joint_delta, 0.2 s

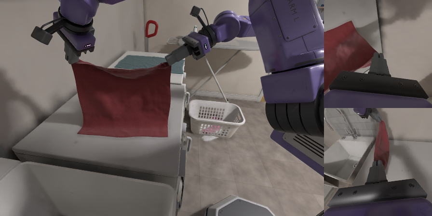R joints 106 -10 89 75 90 33 1, 425 347 1117, 14 87 -46, 99 -16 0, 2. L joints 147 2 -62 89 78 -57 -128, 503 636 1130, 57 26 -78, 65 42 63, 3. Torso joints 708. Camera -38 596 1289, 74 -36 -57, -42 -91 3

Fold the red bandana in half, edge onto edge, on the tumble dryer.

R438513485480511482432503 L442531539441483487560502
